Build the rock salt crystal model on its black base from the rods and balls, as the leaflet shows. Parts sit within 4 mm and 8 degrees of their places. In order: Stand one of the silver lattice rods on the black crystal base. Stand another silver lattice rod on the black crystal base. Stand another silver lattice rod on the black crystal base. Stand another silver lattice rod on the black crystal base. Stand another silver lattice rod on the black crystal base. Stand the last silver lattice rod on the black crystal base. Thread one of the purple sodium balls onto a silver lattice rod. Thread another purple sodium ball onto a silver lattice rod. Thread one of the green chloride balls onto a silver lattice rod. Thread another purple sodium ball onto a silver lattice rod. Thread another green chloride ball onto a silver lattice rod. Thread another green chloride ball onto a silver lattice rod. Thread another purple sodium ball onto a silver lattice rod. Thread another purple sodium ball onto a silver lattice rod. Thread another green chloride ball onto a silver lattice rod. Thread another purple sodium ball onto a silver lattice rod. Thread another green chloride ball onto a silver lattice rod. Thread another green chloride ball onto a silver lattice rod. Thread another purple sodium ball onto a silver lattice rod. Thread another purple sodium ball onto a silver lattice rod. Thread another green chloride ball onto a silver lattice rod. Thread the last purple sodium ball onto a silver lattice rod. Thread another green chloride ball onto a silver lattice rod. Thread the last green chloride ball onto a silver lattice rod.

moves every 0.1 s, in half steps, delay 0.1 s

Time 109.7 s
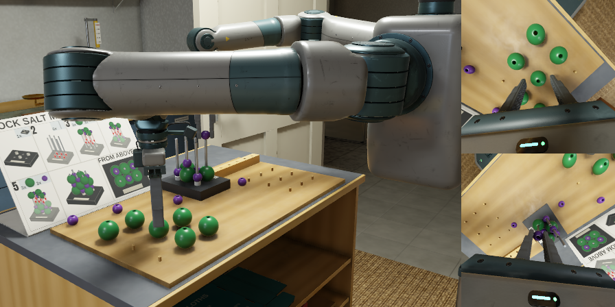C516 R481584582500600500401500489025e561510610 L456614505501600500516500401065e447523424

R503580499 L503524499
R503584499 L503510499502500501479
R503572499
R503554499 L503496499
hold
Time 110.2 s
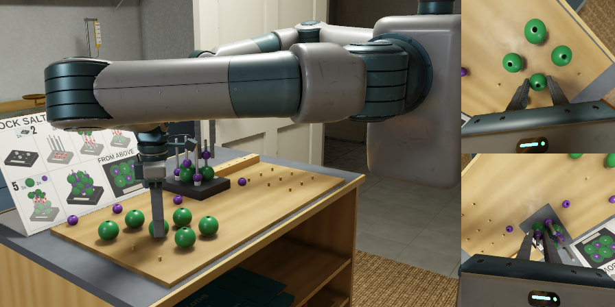C516 R480600582501600500401501489025e560518610 L456618505500600500516500401046e447525424

R503512499
L504496502499500502496
R504500500500500500510 L504494502
R504498502 L504484502
R504494502 L503470503
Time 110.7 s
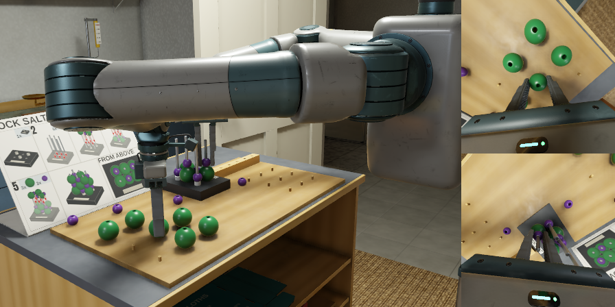C516 R480602582500600500401500489035e560519610 L456618505500600500516500401046e447525424

R502480501 L506448516
R503460499 L511428534e498460532
R503428499 L518418557500502500500
R505400502 L522418576
R514384508 L527424591498504499500
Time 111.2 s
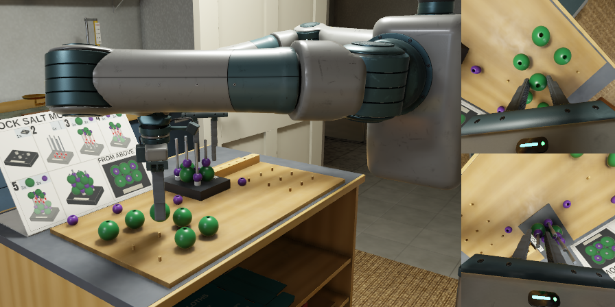C516 R480595582500600500401500489035e560514610 L458606511500600500516500401046e447517431

R528390515 L530430599
R551428532 L531434606
R575474547500500500509 L533438607502502501500
R593520560e584508558 L533444612502502501500e520472606
R604546567e593522560 L533446612502504501500e525474610
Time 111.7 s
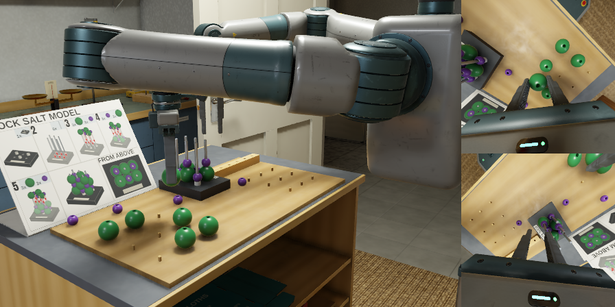C516 R489580588500600500401500489044e572507617 L463592533500600500514500401046e449511452

R606562570e597532557 L532450613e530476613
R607568569e597538553 L532452613
R602568566 L531456611502502501500
R594566558 L530456608502502501500
R576552546 L529460601
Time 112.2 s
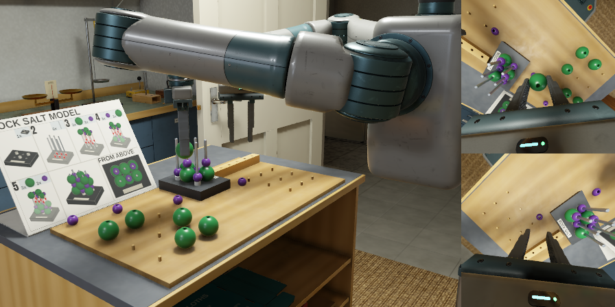C516 R510593602500600500401500489044e593513629 L470582556500600500512500401046e456506475

R554538531 L526464593502502501500
R530520516 L521472574
R513508506 L515480555502502501500
L508486530
hold
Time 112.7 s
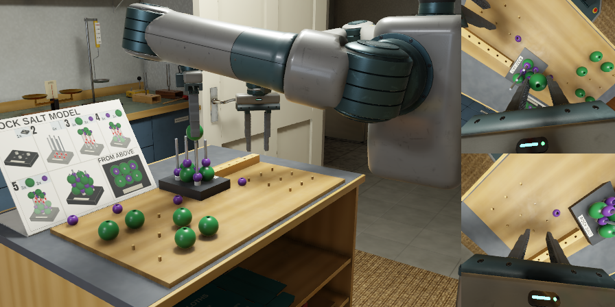C516 R519600608500600499401500489044e600516631 L474576574500600500511500401046e464505489

hold
hold
hold
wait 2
R498498495 L498500495
hold
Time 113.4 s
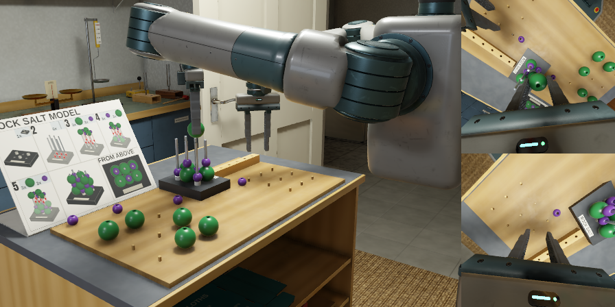C516 R519600608500600500401500489044e600516631 L474576575500600500511500401046e464505490

hold
hold
hold
L500506496
L501518494
L501530494
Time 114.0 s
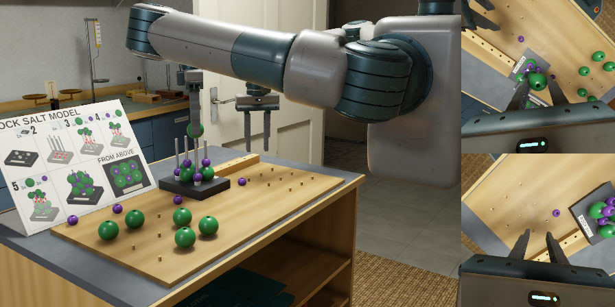C516 R519600608500600500401500489044e599516631 L474577575500600500511500401046e464505489

L502538496
L501556498
L501574498
L502592496
L502594496e500554513
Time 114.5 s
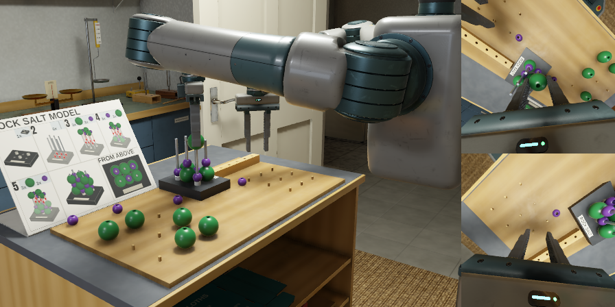C516 R519600608500600500401500489044e599516631 L474588574500600500511500401046e463513490

L502580496e502542510
L502556496e502534510
L500530496e502520505
Le502512505
L500504496
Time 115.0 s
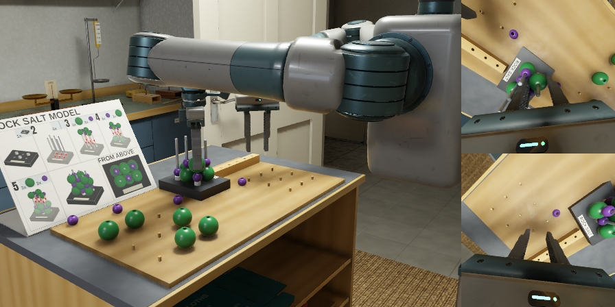C516 R519599608500600500401500489044e599516631 L474601574500600500511500401046e463518491

L501498498500500500510
L501498498500500500509
L501494498
L502482496
R500498496 L502464496
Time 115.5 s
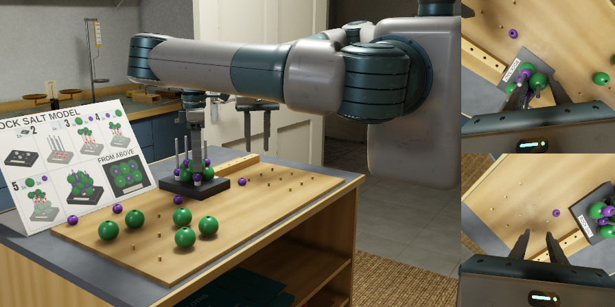C516 R519600608500600500401500489044e599517631 L474602574500600500511500401055e463518491

R497500492 L500432496
R492502488 L501404494
R490506482 L499388482500492500500
R486510478 L500392461500482500500
R480514471 L499422425498472499500
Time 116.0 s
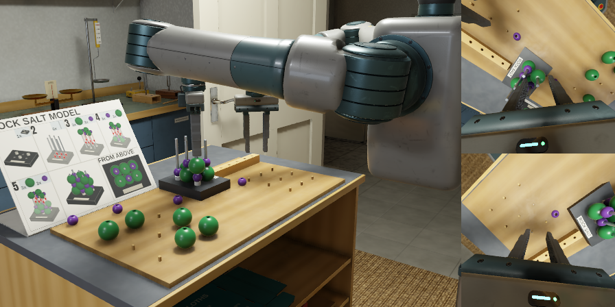C516 R517600606500600500401500489044e597517630 L474586573500600500513500401055e462508488

R475520464 L498458394500468500500
R471522458e452512485 L497498371498464499500
R470524455e453510483 L499524363499464497509
R469524457 L500540364499464497500
R473526459 L500550364499464497500e464524387
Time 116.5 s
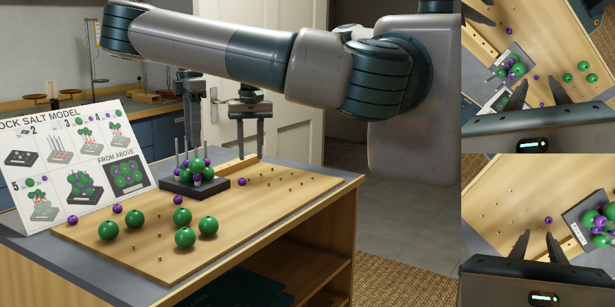C516 R512605599500600500401500489044e589519627 L474581551500600500536501407064e453505466

R474518466 L500552366498464499500e469522389
R480516471 L501554368498462499500e474520387
R486514478 L502556369498462499500
R490510482 L502556371500464500500
L502556369498464499500
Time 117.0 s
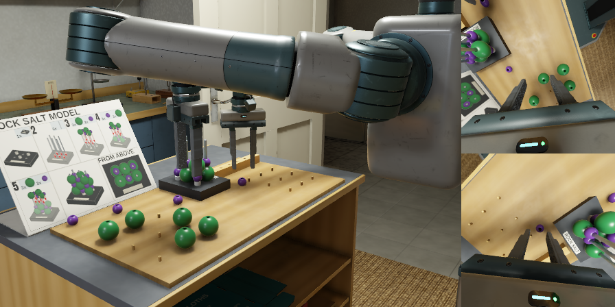C516 R507609593500600500401500489044e583521625 L473592524500600500560500420064e448509441

L502556371498464499500
L501554377498466499500
R501498498 L500550388500468500500
L501540410500474500500e509522418
L501528435500482500500e509514442
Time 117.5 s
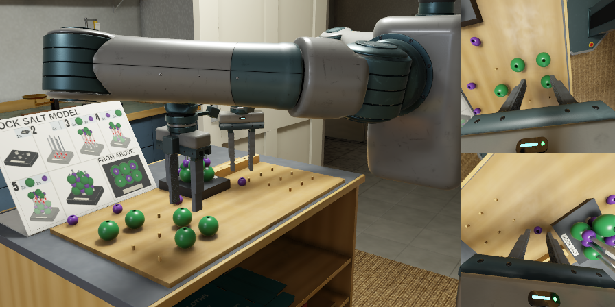C516 R506610592500600500401500489044e582521625 L473604498500600500578500437064e448517417

R502498501 L503516464498490499500
L504508482
hold
hold
hold
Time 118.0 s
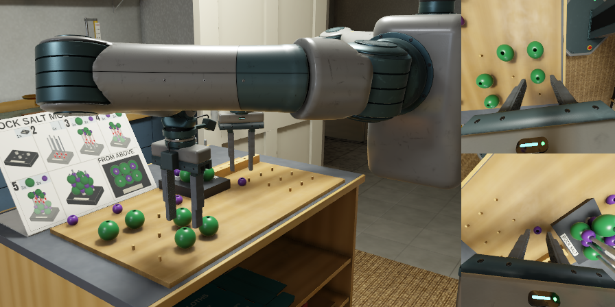C516 R506610592500600500401500489044e582521625 L473607492500600500581500442064e449517413

hold
hold
R504498500 L504496502
hold
R504498502
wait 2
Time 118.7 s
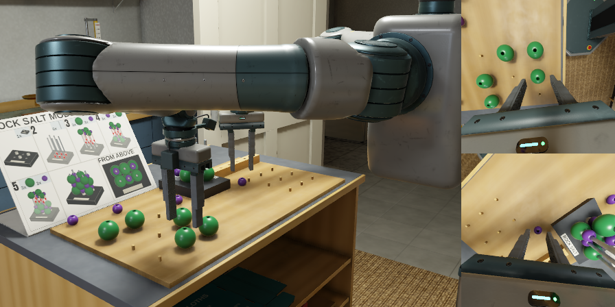C516 R506610592500600500401500489044e582521625 L473607492500600500581500442064e449517414

hold
R503508499
R504522500
R504542500
R504556500
R502554501
R502542501
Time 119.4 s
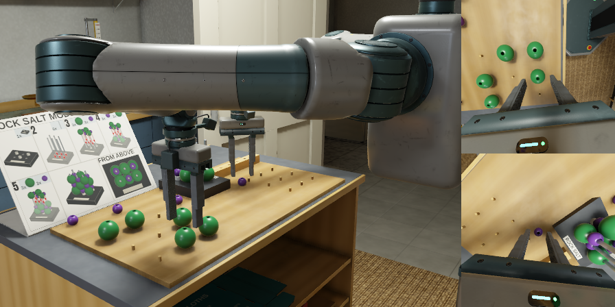C516 R507617592500600500401500489044e582526624 L473607492500600500581500442064e449517414

R503524499
R503510499502500501479
hold
R503498499
hold
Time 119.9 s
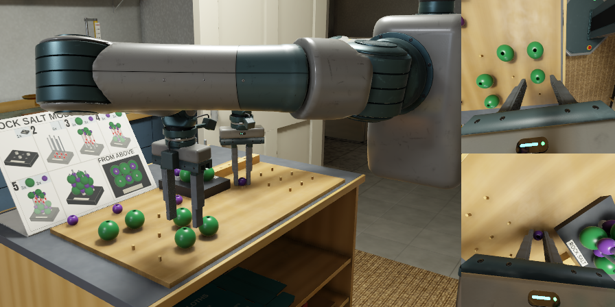C516 R507621592500600500401500489026e581528624 L473607492500600500581500442064e449517414

hold
R502496501500500500496
R503494499
R500482500
R498464499
R487430500
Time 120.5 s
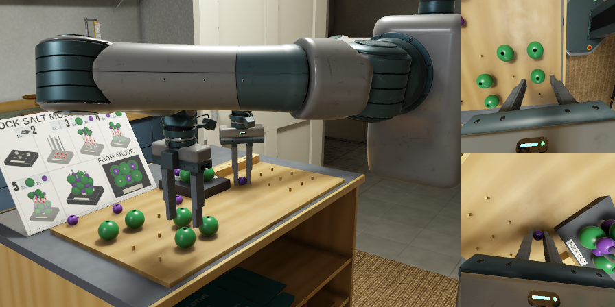C516 R506619592500600500401500489026e581527624 L473607492500600500581500442064e449517414

R475400502
R458380501
R446372502
R434372501
R424378503
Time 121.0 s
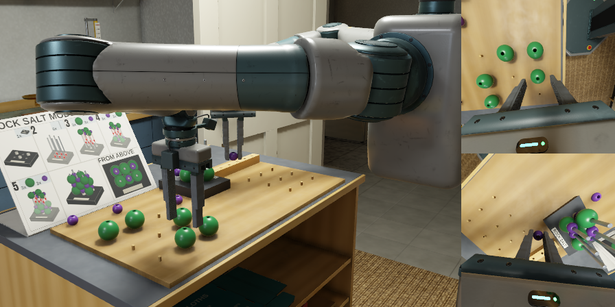C516 R497596593500600500401500489026e576515621 L473607492500600500581500442064e449517414

R408392504
R395412505
R383440506
R379464504
R399486505
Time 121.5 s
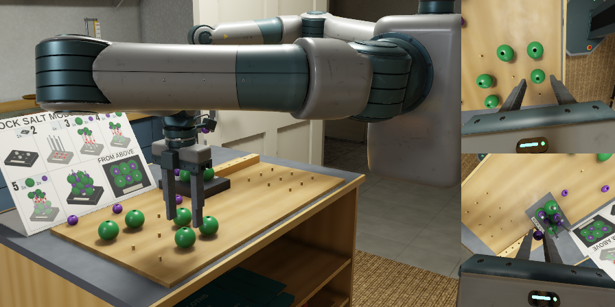C516 R475579594501600499401501489026e559509608 L473607492500600500581500442064e449517414

R428498504
R463502505
hold
R499500502
L504498502
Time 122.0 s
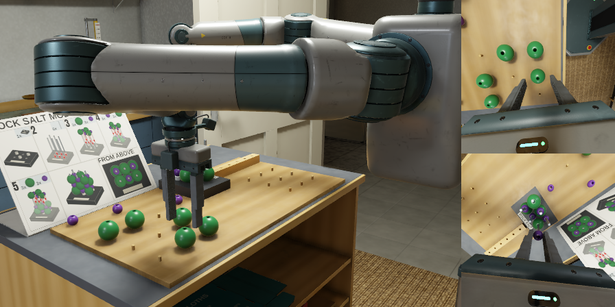C516 R465579594500600500401500489026e551510600 L473607492500600500581500442064e449517414

hold
hold
R502508501 L502508501
R504516502 L504520502
R504526502 L504540502
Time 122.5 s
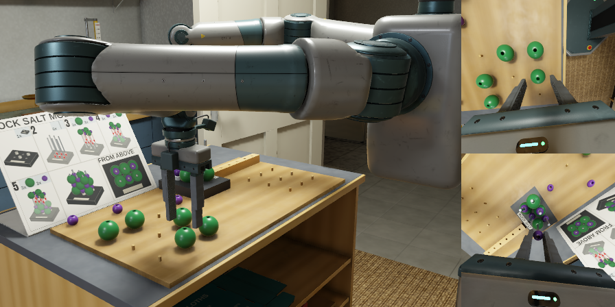C516 R465580594500600500401500489026e550511600 L473608492500600500581500442064e449518414

R504534502 L502554501
R504550500 L502552501
R504566500e493534497 L503542499
R504580500 L503524499
R504584500 L504510500502500501479
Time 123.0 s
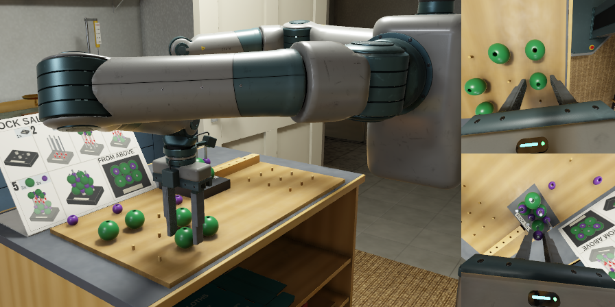C516 R465592594501600500401501489026e550516601 L473618492500600499581499442064e448524415

R504570500 L504500502
R503552499 L504496502
R504528500
L502496501500500500495
R504502500
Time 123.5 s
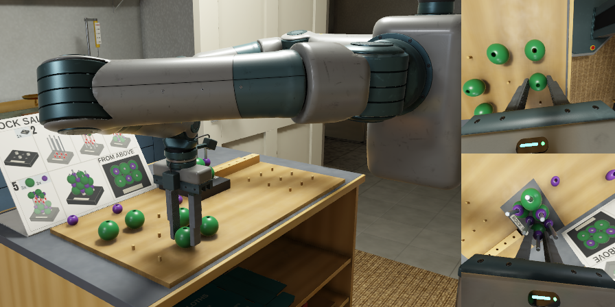C516 R465602594500600500401500489026e550522601 L473618492500600500581500442047e448524415

R502498501500500500510 L503494499
R502498501500500500509 L503482499500498500500
R503494499 L503464503500496500500
R504480500 L501434516500490500500e500462515
R504460500 L502408534500484500500
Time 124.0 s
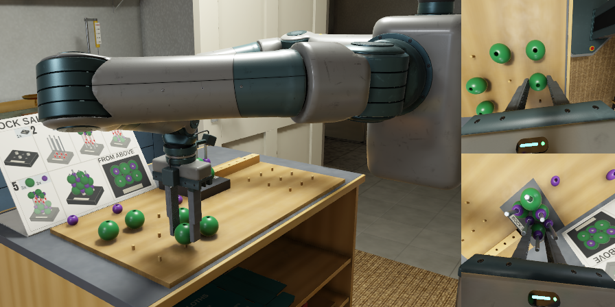C516 R465602594500600500401501489035e549522600 L473613493501600500583500444047e448521415

R504430500 L502396563499478502500
R505408502 L504396588500474500500
R514402513500496500500 L505408605498474499500
R524414529498492499500 L503418618500474500500e500452612
R547430556498486499500 L503430624500474500500e505458623
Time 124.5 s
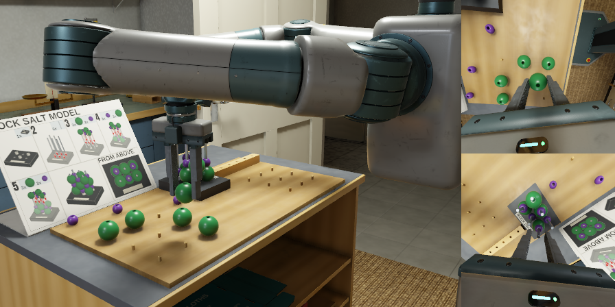C516 R466585596500600500401500487035e552513602 L473594510501600500591499459047e447510431

R567442583500480500540 L502436631499474502500e511460626
R583454602500476500540 L503442633501472503500e517466626
R591464609500474500534 L504448636502472501500
R594472613500476500500 L504454636502474501500
R594480613500476500500 L502458635502474501500
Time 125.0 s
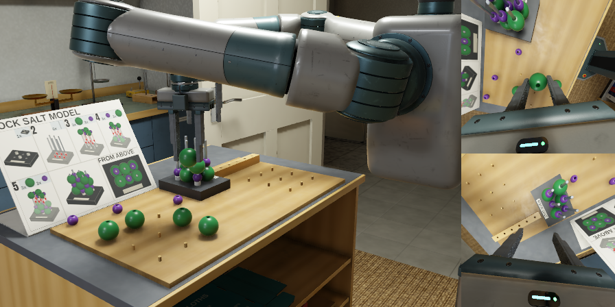C516 R480577614500600500404500473080e564508612 L473583535501600499597499476047e450503451

R591488609500476500500 L501462637502474501500
R585492603500476500500 L502466640502474501500
R568494582500482500500 L502474640501474503500
R549496555501488498500 L502480640501474503500
R528498530501492498500 L500490634501474503500
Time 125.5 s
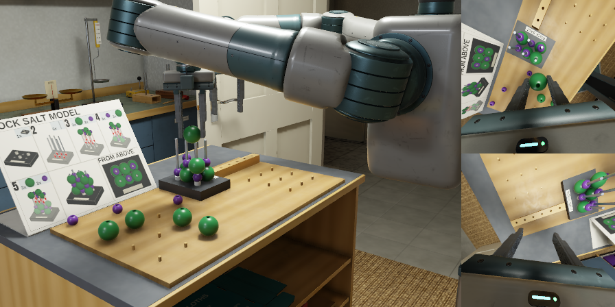C516 R498574636499600500410499457080e583509624 L473576568501600499600499497047e461501484

L498496624504476502500
L499502598504480502500
L499504570504486502500
L499502537
hold
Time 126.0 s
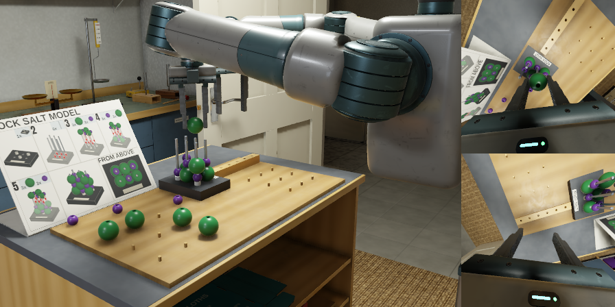C516 R499575638500600500410500456080e584509624 L473576587501600499600499510047e472504501

hold
hold
hold
hold
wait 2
R501496494 L501498494
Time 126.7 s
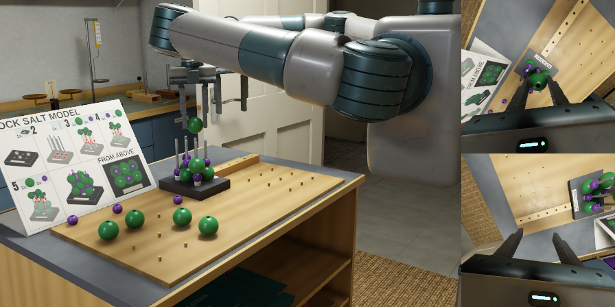C516 R499575638500600500410500456080e584509624 L473576589500600500599500510047e473505502

hold
hold
L500498496
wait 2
L500508496
L500518496
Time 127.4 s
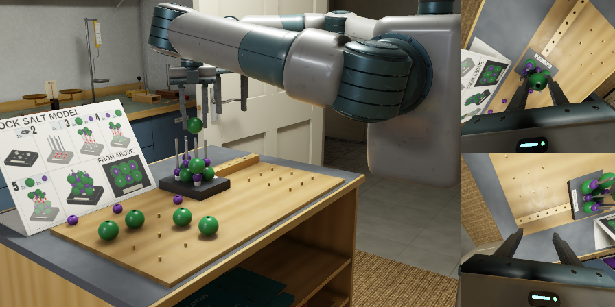C516 R499574638500600500410500456080e584509624 L473576588500600500599499510047e473505502

L500530496
L500538496
L500556496
L502574496
L502590496
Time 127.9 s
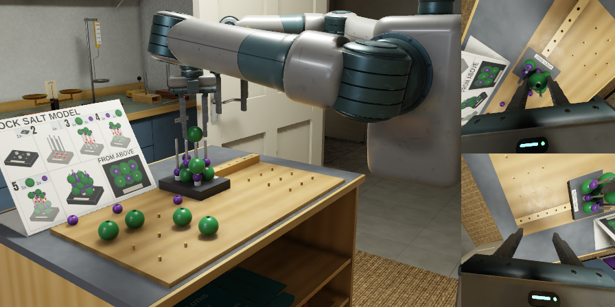C516 R499574638500600500410500456080e584509624 L472586588501600500599499510047e472511502

L501594498
L502580496e505546513
L502558496
L502530496
hold
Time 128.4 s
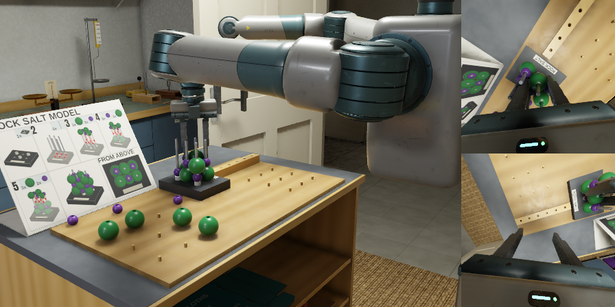C516 R499575638500600500410500456080e584509624 L472601588501600500599499510047e472518503

hold
L500500496500500500510
L499498497500500500508
L499494497
L502480496
